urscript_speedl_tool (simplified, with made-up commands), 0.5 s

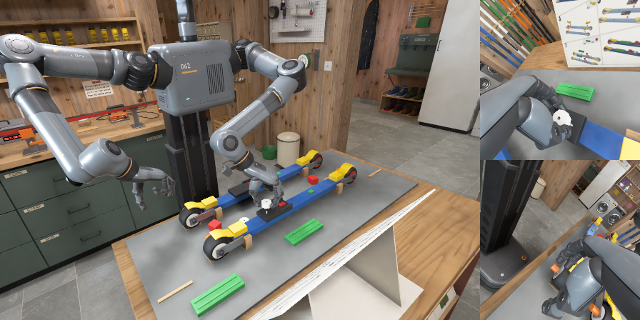R -286 439 642, 2 100 0, 67 -1 74, 66, tips 17 5 124, 27 88 125, 6 88 125, -13 41 66. L 48 468 631, 0 100 -1, -100 0 4, 21, tips 17 -29 123, 25 -66 124, 6 -66 124, -13 -42 57. Base. Camera 576, -3 45 89, 100 6 0

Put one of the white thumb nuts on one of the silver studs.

right: speedl(in_tool([0.000, 0.000, 0.000, 0.00, 0.00, 0.00]), a=5)
right: rq_move(79)
right: set_thumb([0.000, 0.000, 0.000])
right: set_index([0.000, 0.000, 0.000])
right: set_middle([0.000, 0.000, 0.000])
right: set_ring([0.000, 0.000, 0.000])
left: speedl(in_tool([0.002, 0.003, 0.031, 0.01, -0.01, -0.01]), a=5)
left: rq_move(237)
left: set_thumb([0.000, 0.000, 0.000])
left: set_index([0.000, 0.000, 0.000])
left: set_middle([0.000, 0.000, 0.000])
left: set_ring([0.000, 0.000, 0.000])
set_base([0.000, 0.000, 0.000])
